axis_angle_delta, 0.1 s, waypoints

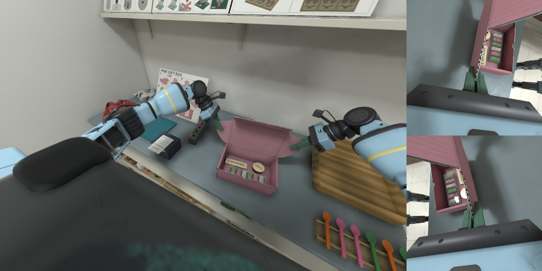R 606 -122 169, -7 60 -80, 100 5 -5, 2. L 576 192 172, 2 -62 -79, -99 -10 5, 2. Base. Head 27 43. Camera 92 38 593, 65 34 -69, 46 -89 0

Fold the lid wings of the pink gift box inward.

right position: -0.2 0.0 0.1; rotation: -0.07 -0.04 -1.00 3.0; gripper: 0.4
left position: -0.1 -0.1 0.1; rotation: 0.04 0.12 0.99 2.8; gripper: 0.4
base: 0.0 0.0 0.0
head: -0.7 -0.1
